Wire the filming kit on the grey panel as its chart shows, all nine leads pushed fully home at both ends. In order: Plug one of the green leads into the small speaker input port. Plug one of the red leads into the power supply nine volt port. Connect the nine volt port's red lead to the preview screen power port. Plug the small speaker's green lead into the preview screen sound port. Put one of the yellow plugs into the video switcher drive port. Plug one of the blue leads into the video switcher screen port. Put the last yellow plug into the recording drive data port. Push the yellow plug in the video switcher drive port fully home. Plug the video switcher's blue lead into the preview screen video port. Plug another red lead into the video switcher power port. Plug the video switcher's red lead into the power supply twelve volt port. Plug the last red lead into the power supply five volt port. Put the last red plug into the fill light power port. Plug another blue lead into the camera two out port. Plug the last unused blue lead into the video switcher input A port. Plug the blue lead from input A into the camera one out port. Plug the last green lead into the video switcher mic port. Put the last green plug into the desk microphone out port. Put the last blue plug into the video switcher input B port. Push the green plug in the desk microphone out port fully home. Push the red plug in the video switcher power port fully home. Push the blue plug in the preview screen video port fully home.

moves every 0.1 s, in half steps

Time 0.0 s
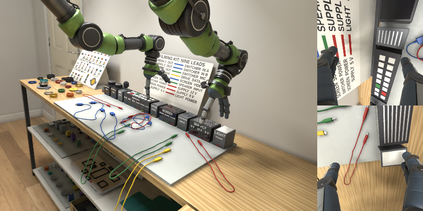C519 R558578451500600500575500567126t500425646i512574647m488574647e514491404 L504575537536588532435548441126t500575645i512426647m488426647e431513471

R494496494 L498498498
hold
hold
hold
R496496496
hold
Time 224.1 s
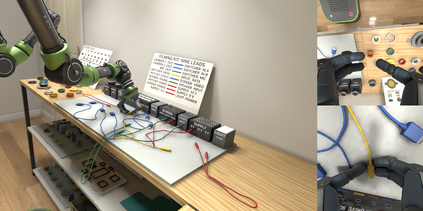C519 R469609523500600499408500539015t500483629i512515630m488515630e418543452 L351555573500600500445500583020t500519630i512482631m488482631e327551499

Ri500495500m500495500
Rt500504500i500495500m500495500
Rt500499500i500495500m500501500
Ri500495500m500501500
Rt500500501i500500499m500499499
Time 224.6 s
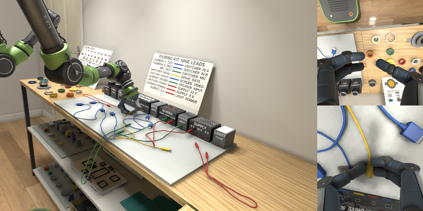C519 R469609524500600500408500539009t500485629i512509631m488513631e417543452 L351555573500600500445500583020t500519630i512482631m488482631e327551499

Rt500503499i500500499m500497499
Rt500504499i500499499m500496499
Rt500504498
R498498498
R498494498
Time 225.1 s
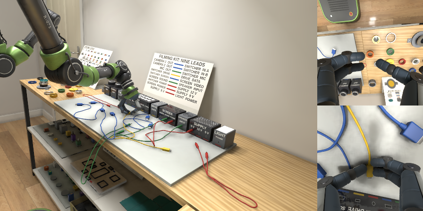C519 R469609523500600500408500539007t500486629i512509630m488511631e418543452 L351555573500600500445500583020t500519630i512482631m488482631e327551499

R498486498
R498476498
R498466498
R500458498
R500454498
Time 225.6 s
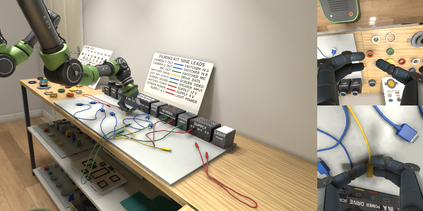C519 R469605523500600500408500539007t500486628i512509630m488511631e417543452 L351555573500600500445500583020t500519630i512482631m488482631e327551499

R500454498
R500462498
R500474498m500496497
hold
hold
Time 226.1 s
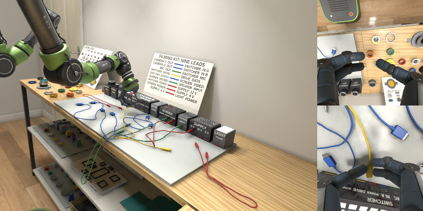C519 R469598523500600500408500539007t500486628i512509630m488511631e417543452 L351555573500600500445500583020t500519630i512482631m488482631e327551499

hold
hold
R502502500502504502500
R504504502502508502500
R510508506502514504500
R514510509502520506500
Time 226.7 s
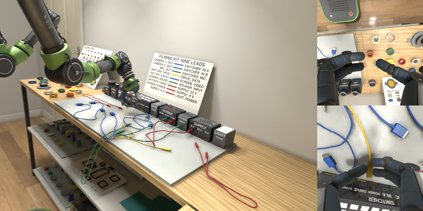C519 R470599524499600500409499542007t500486628i512509630m488511630e418542453 L351555573500600500445500583020t500519630i512482631m488482631e327551499

R518512513502524508500
R519514515504528510500
R521516515504528510500
R519516515504528510500
R519516515502522508500
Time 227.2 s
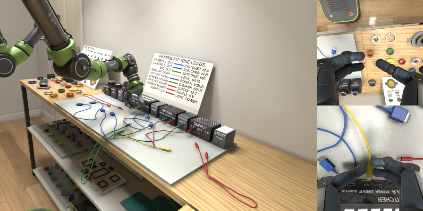C519 R473602527493600503418492557007t500486628i512509630m488511630e423538459 L351555573500600500445500583020t500519630i512482631m488482631e327551499

R519514515
R519512515500508502500
R515510515
R513506515
R512504510
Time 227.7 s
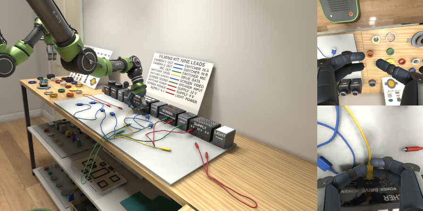C519 R477605530491600503422491562007t500486628i512509630m488511630e427534464 L351555573500600500445500583020t500519630i512482631m488482631e327551499

hold
hold
R500498500502500500500
hold
hold
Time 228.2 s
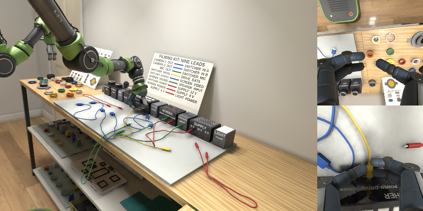C519 R478605532491599504422490562007t500486628i512509630m488511630e428533466 L351555573500600500445500583020t500519630i512482631m488482631e327551499

Rt500502500i500498499
hold
R500498498496502506500
R502496498492504512500
R504496500
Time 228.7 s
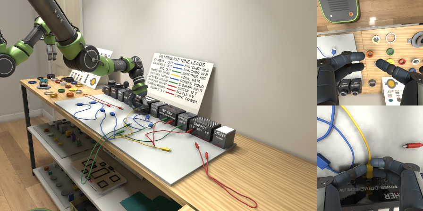C519 R478605532488599502423489563007t500486629i512509630m488511630e429531467 L351555573500600500445500583020t500519630i512482631m488482631e327551499

R504496500496502508500
R504498500
R504498500
R504498502504500504500
R504498502506500504500
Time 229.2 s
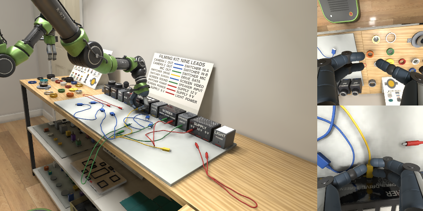C519 R479605532485599501424488564007t500486629i512509630m488511630e432529469 L351555573500600500445500583020t500519630i512482631m488482631e327551499

R504496502500500500500
R504496502492500492500
R502496502492500494500
R502498502498500498500
hold
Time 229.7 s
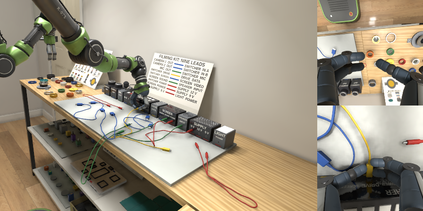C519 R479605532486599499424490564007t500486630i512509630m488511630e432527471 L351555573500600500445500583020t500519630i512482631m488482631e327551499

R502498500504500502500
hold
Rt500503498m500498499
hold
hold
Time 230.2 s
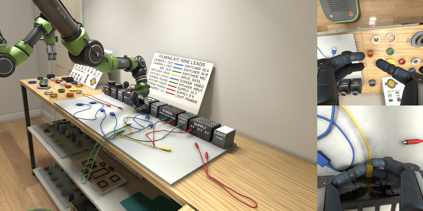C519 R479605533485599500424488564007t500486629i512509630m488511630e432528470 L351555573500600500445500583020t500519630i512482631m488482631e327551499

R502498500506500502500t500504498i500497498m500496498
R502498500510500504500t500505498
R504498500504500496500
R502498502498500490500m500496498
R502498502502500492500i500497499m500495498
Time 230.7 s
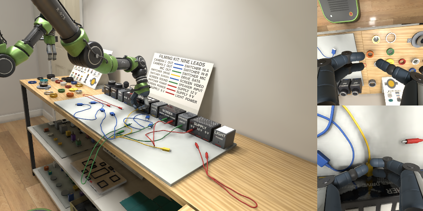C519 R479605533486599503424487564004t500488628i512508630m488511630e432529469 L351555573500600500445500583020t500519630i512482631m488482631e327551499

R502496502510500498500
R504496502508500498500
R504496502502500492500
R504496502500500494500
R504496502504500498500
